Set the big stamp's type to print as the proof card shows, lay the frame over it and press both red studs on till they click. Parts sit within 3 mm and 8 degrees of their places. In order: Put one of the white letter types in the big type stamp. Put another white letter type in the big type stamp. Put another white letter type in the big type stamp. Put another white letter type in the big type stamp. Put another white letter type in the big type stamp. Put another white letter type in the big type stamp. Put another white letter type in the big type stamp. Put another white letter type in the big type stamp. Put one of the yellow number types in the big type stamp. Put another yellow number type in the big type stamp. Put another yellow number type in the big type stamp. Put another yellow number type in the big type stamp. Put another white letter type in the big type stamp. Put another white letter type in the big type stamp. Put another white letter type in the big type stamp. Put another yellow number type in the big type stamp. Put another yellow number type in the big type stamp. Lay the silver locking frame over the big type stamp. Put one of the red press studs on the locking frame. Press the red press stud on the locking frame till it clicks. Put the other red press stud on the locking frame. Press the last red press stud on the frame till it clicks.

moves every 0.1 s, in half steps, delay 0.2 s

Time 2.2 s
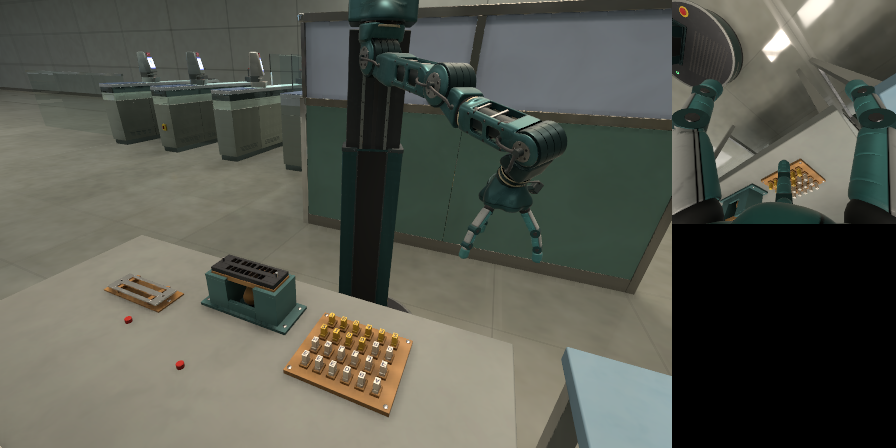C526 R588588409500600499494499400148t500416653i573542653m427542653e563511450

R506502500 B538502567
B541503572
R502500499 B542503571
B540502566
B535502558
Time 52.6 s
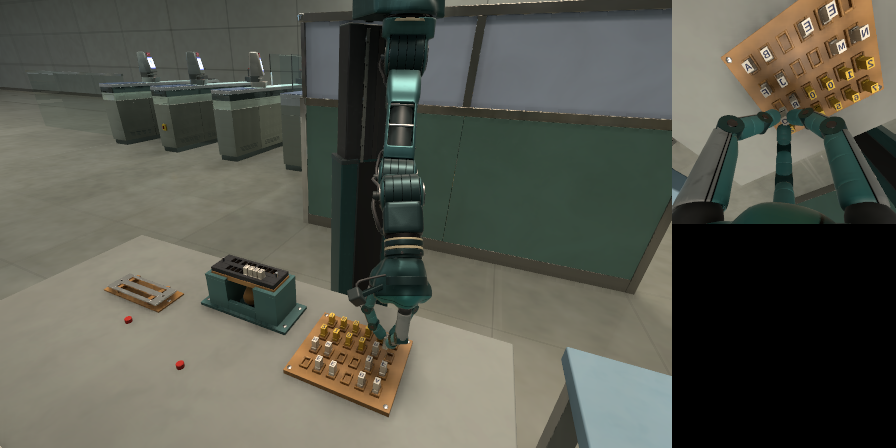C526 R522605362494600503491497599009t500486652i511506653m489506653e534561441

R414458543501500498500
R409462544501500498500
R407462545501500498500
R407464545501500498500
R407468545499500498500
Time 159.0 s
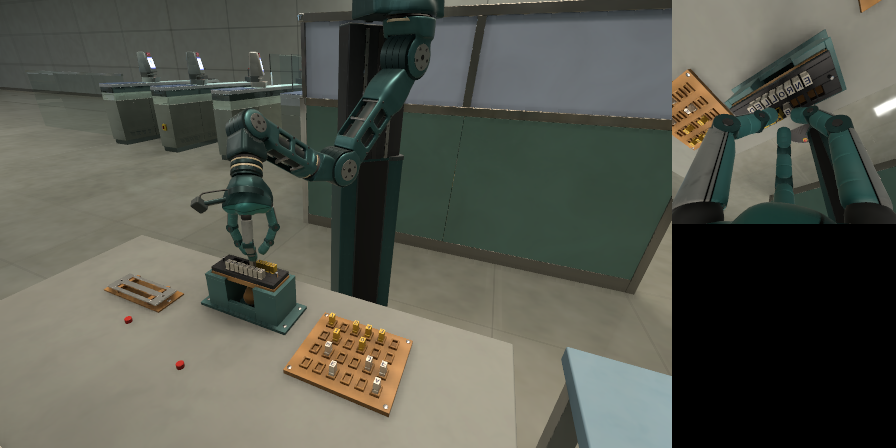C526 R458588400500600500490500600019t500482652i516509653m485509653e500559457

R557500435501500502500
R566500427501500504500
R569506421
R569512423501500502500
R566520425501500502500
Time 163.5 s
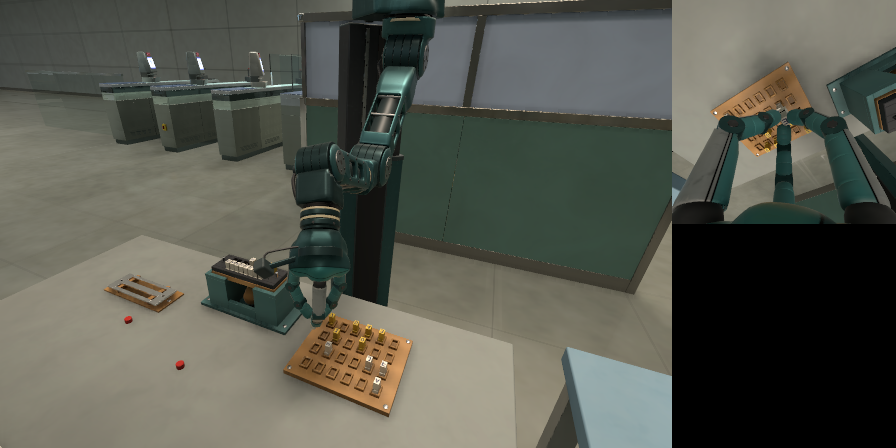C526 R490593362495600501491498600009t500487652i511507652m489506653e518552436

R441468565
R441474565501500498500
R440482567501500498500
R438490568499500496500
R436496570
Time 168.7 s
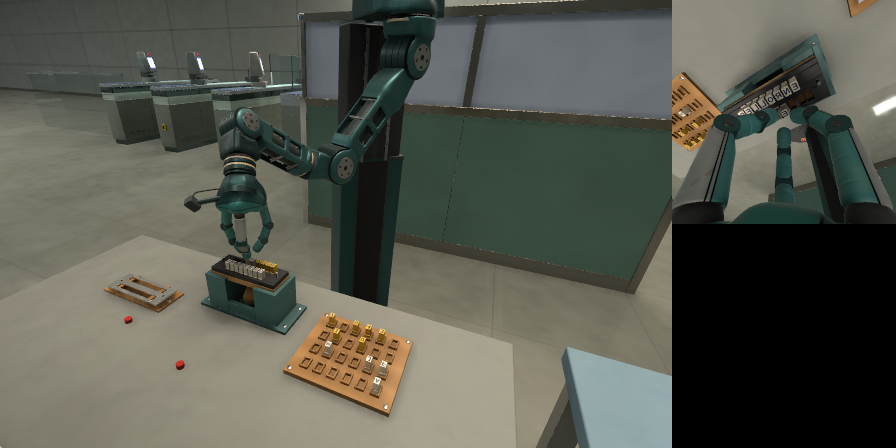C526 R454588402500600500491500600019t500482652i515509652m484509653e498558458

R525500484
R539500471499500502500
R550500462
R563500451501500502500
R575500444
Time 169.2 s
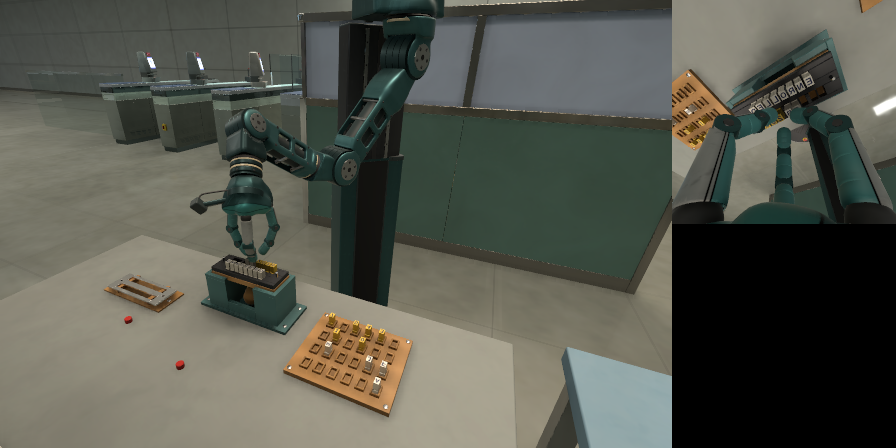C526 R459588399500600500490500600019t500482653i515509652m484509653e501559456

R580502441
R578504440499500502500
R578510442501500502500
R578516442501500502500
R576520442
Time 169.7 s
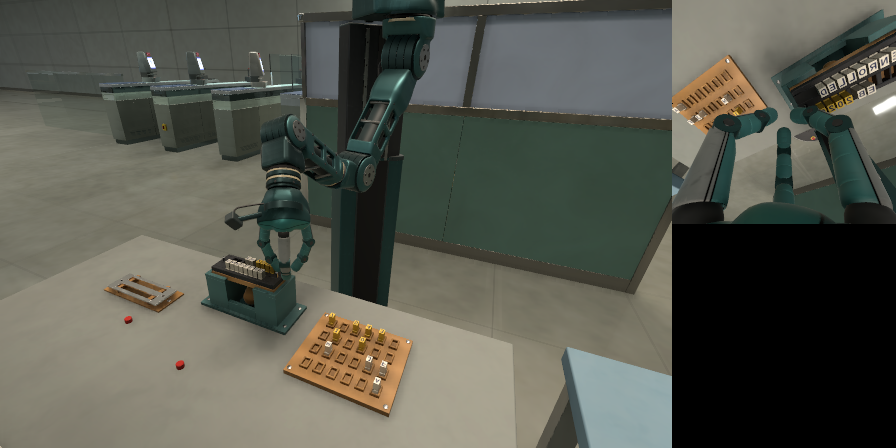C526 R480588382498600501491499600019t500482653i515509652m484509653e513560448

R575524444499500502500
R575528444
R575530444499500502500
R575530444501500502500m500500499
R573530445
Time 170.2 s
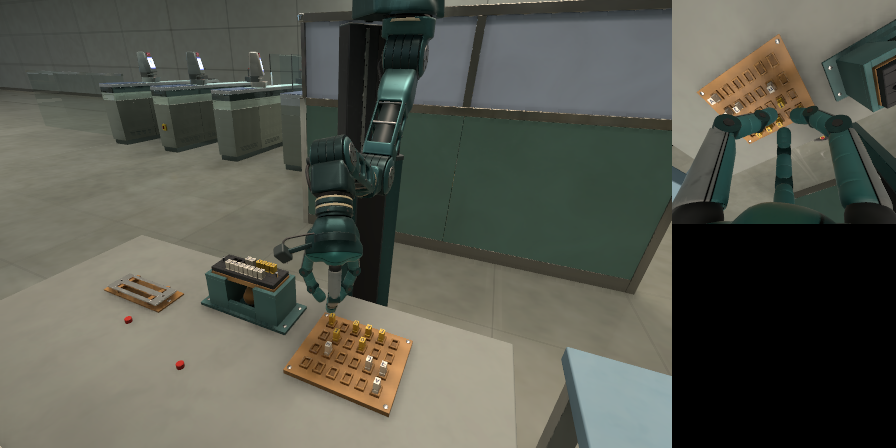C526 R501595367496600502491497600019t500482653i515509652m484509653e524559440

R565528453499500502500
R554522461
R539516471498500501500
R526510480
R513506489
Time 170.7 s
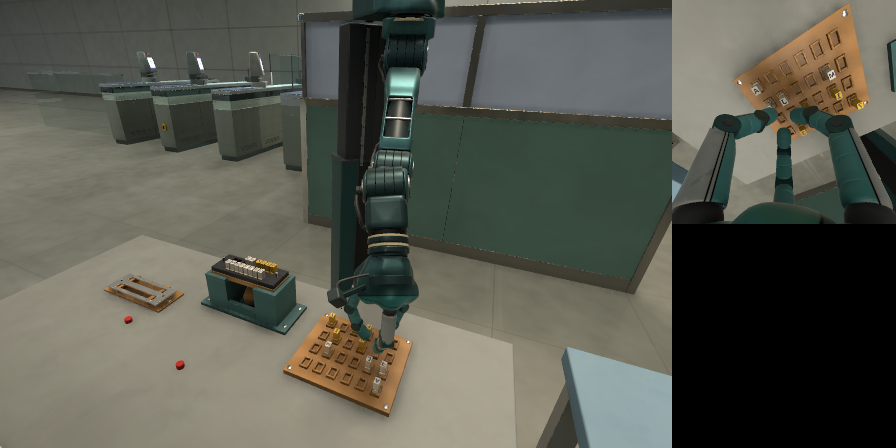C526 R519602354494600503491496599019t500482653i515509652m484509652e533554433

hold
hold
hold
R499510502
R499520502
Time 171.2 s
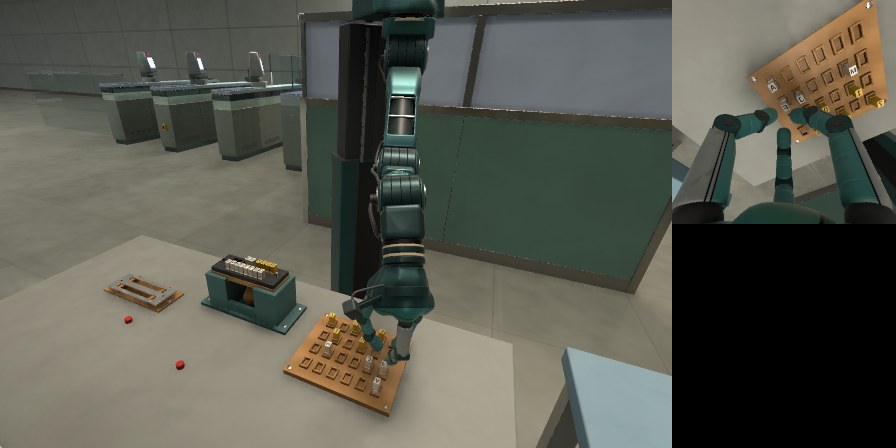C526 R521604352494600503491497600019t500482653i515509652m484509652e533553433

R499526502
R499526502
R499526502
R500522500
R500516500
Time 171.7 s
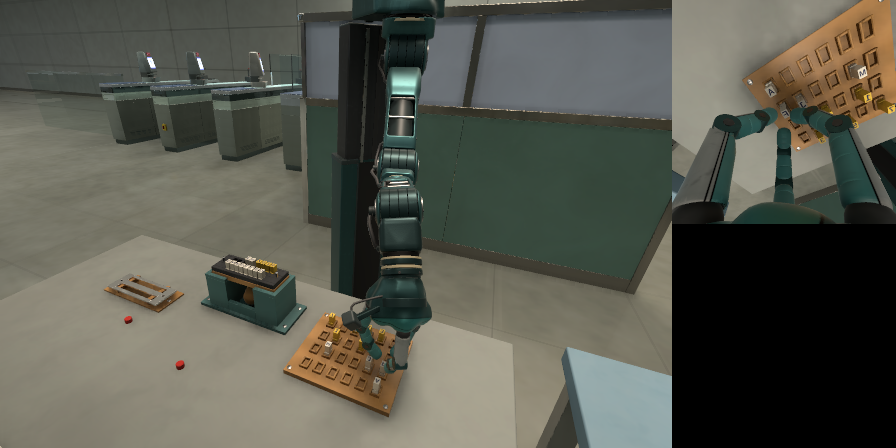C526 R521609352494600503491497600019t500482653i515509652m484509652e533554433

R500510500
hold
hold
Rt500504499i498499500m502499500
Rt500506499i496498500m504498500
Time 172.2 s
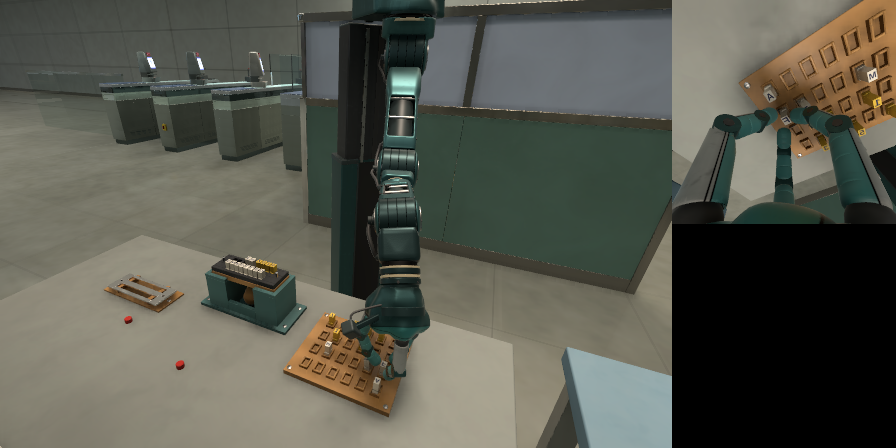C526 R521613352494600503491497600019t500482653i515509652m484509652e533554433

hold
Rt500504500i496498500m504498500
Rt500499500i501500500m504498500
Rm504498500
Rt500503499i496498498m502499499
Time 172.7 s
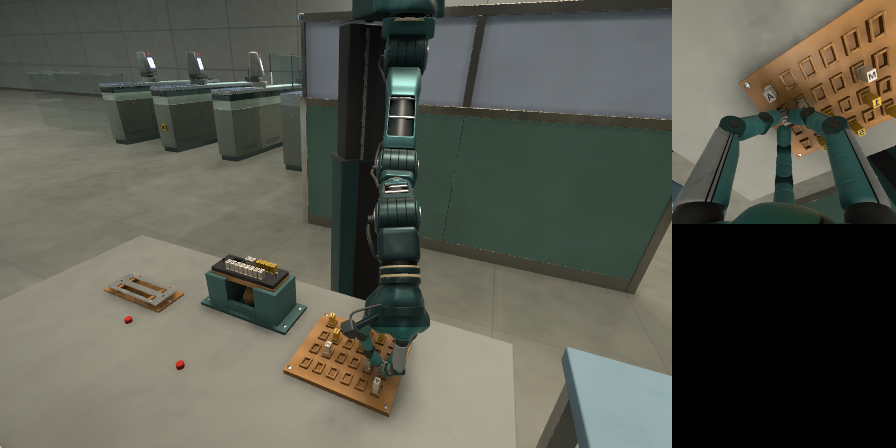C526 R521612352494600502491497600011t500487653i512507653m488507652e533554433

Rt500505499i494496498m503498498
hold
Rm503498498
hold
Ri495497497
Rt500503498
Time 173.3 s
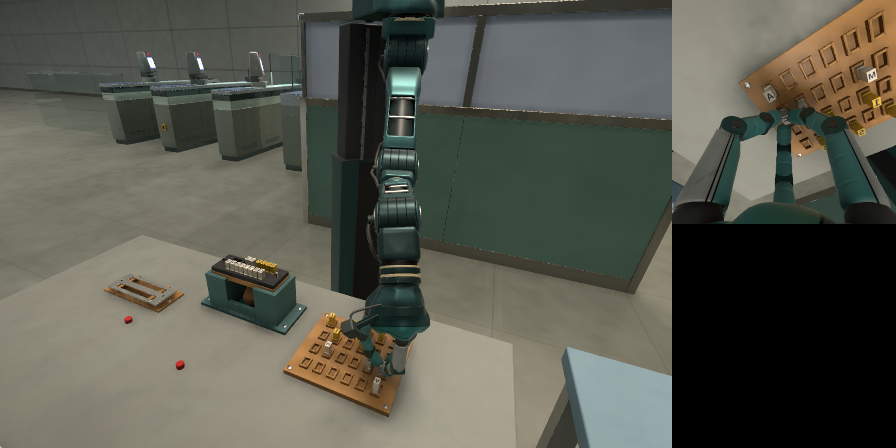C526 R521612352494600502491497600009t500488653i512507653m490506652e533554433

R500498500
R500486500
R498472501
R490460508
R479454517
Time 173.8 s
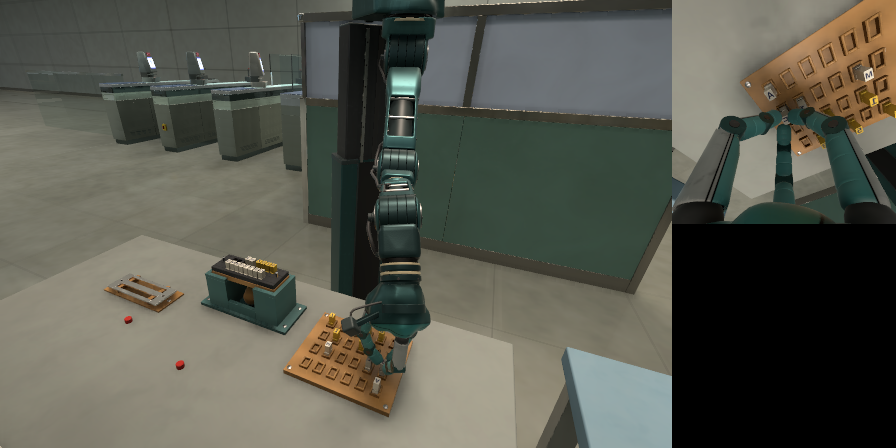C526 R521609352494600502491497600009t500488652i512507653m490506652e533554433

R464450527
R451446536501500498500
R437452547
R427462555501500498500
R422464558
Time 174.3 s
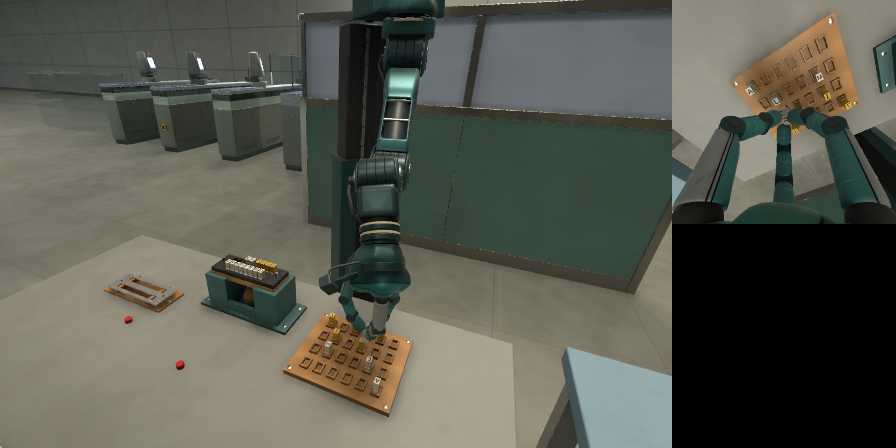C526 R510596360495600502491498600009t500488652i512507653m490506652e528557438

R422464558501500498500
R423466556501500498500
R421468555501500498500i494498498m502499499
R420474557501500498500i494498498
R420478559501500498500i494498498
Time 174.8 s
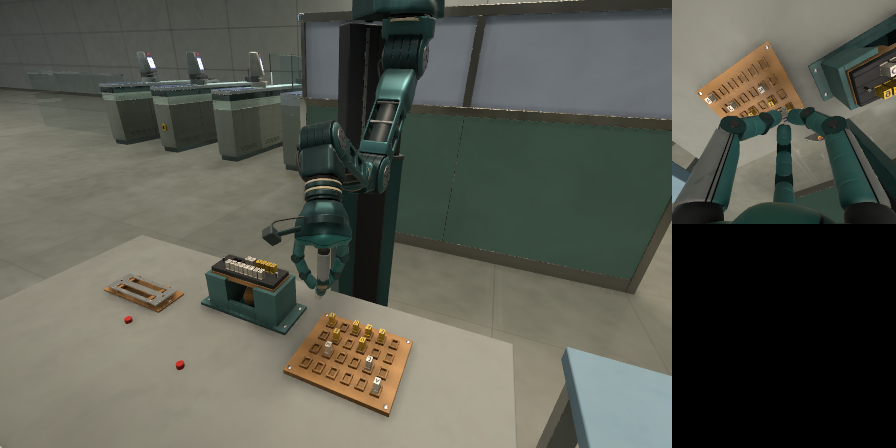C526 R488587376497600501491499600009t500488652i512507653m490506652e516559445

R419484561501500498500i494498497
R419490561501500498500i494498497
R419496561499500498500i494498497
R420500559i494498498
R430502551501500498500i494499498
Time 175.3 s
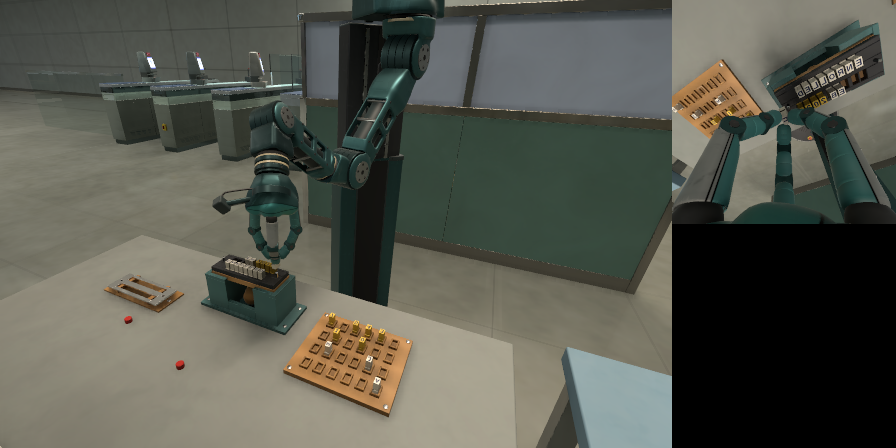C526 R468583391498600500490500600009t500488652i512507653m490506652e506558450

R443506543i494499498
R456510532i494498497
R469512523i494498497
R484516512500502500500i494498497
R497518503i494499497
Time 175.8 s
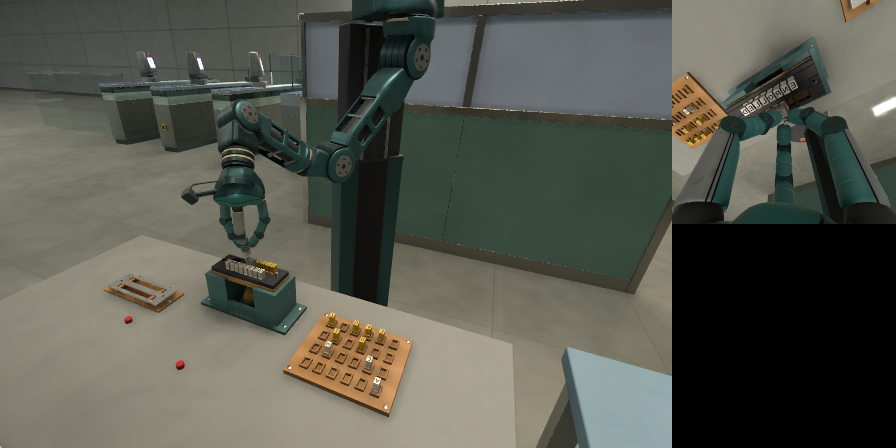C526 R452585403500600500490500600009t500488652i512507653m490506652e497557457

R502516501500500500500i494499498
R501512498i494499498
R500510500i494498498
R500508500i494498497
Ri494498497
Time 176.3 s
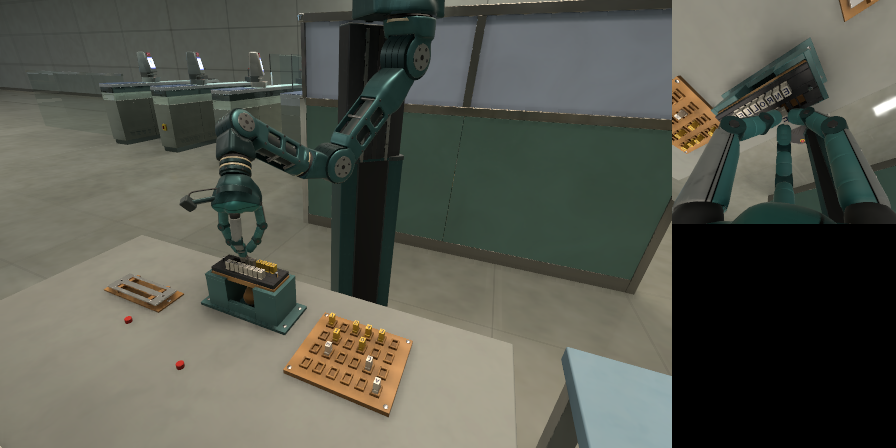C526 R451589404500600500491500600009t500488652i512507653m490506652e497557459

Ri494498497
Ri494498497
Ri494498497
Ri494498498
Ri494498498
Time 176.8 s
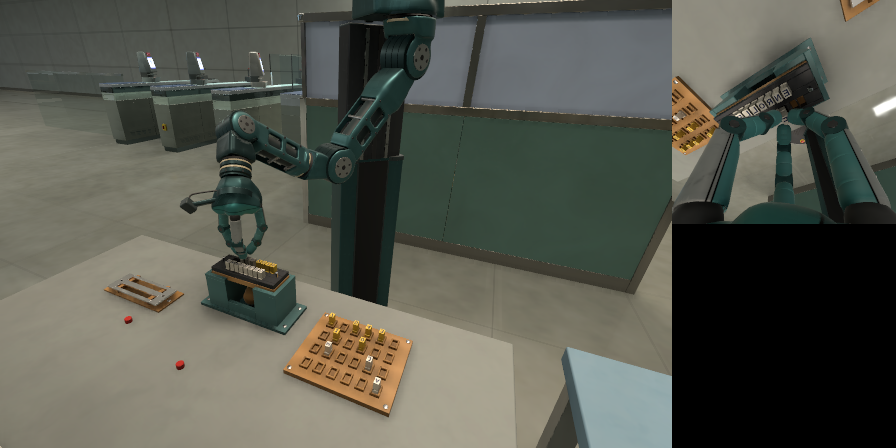C526 R451589404500600500491500600009t500488652i512507653m490506652e497558459

R499502502i494498498
R499504502i494498497
R500506500i494498497
R502506501i494498497
R502506501i494498497
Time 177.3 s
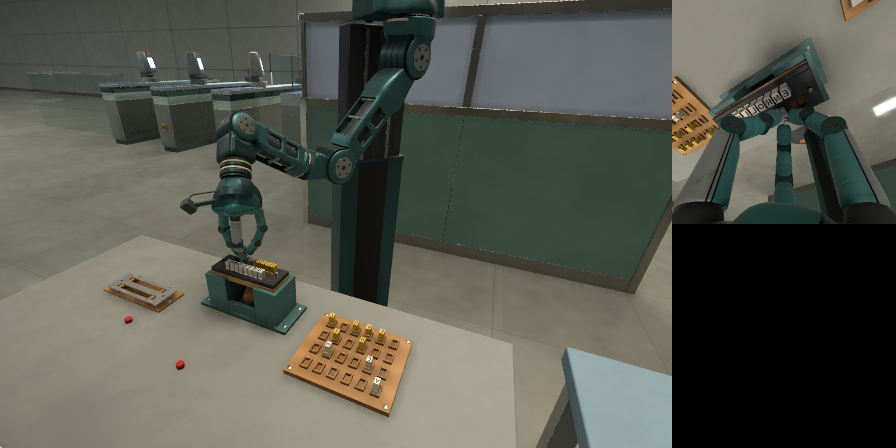C526 R451590404500600500491500600009t500488652i512507653m490506652e497558459

R500506500i494498497
R500506500i494498497
Ri494498497
Ri494498498
Ri494498498
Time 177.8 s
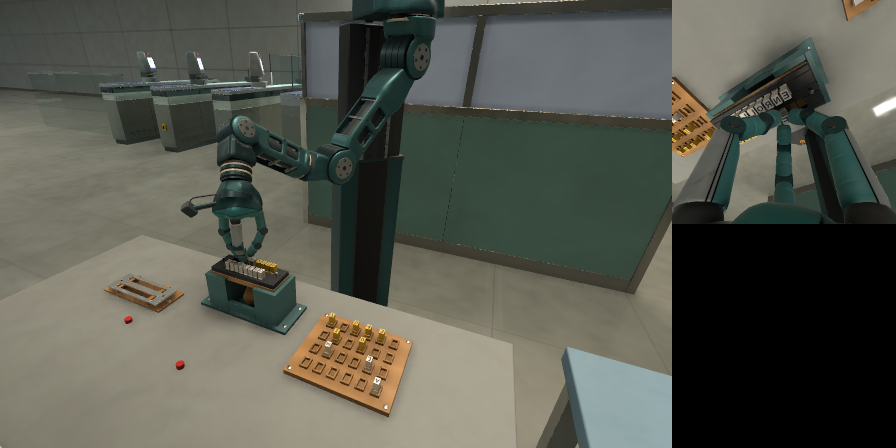C526 R451591404500600500491500600009t500488652i512507653m490506652e497558459

Ri494498498
Rt500502499i495499498
Rt500501500i498500499m501500500
Rt500499500i501500500m499500500
Rt500499500i501501500m499501500
Rt500498500i502501500m498501500
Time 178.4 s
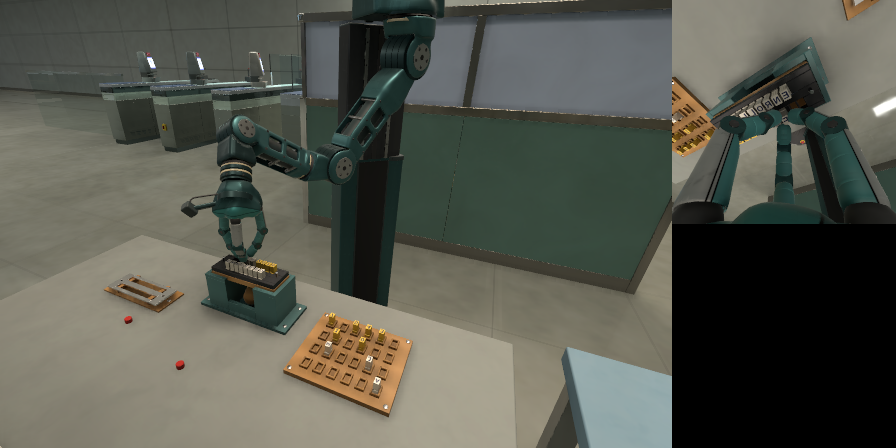C526 R451591404500600500491500600009t500488652i513507653m490506652e497558459

Rt500497500i502501500m497502500
Rt500496500i502501500
Rt500496500
Rt500498500
Ri500500499m499501500
